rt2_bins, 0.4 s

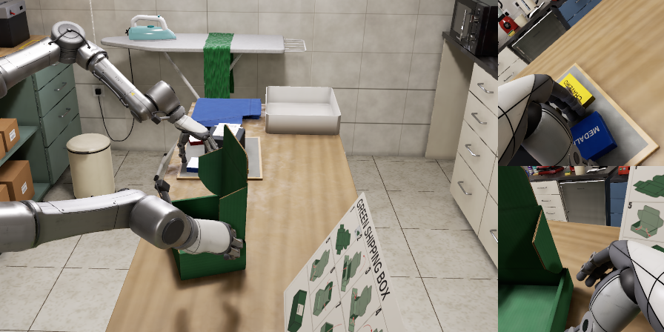R 677 -297 128, -5 67 -74, 99 -5 -11, 69, tips 12 8 134, 25 93 135, 6 93 135, -11 94 132. L 723 308 39, 0 0 -100, -94 33 0, 66, tips 12 -10 134, 24 -92 136, 7 -92 135, -11 -93 132. Base. Camera 562 -1269 792, 19 88 -44, 98 -20 1

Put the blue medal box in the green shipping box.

0 128 128 128 128 128 128 84 128 128 128 128 128 128 128 128 128 128 128 128 128 128 118 128 128 128 91 128 128 128 128 128 128 128 128 128 128 128 128 128 128 128
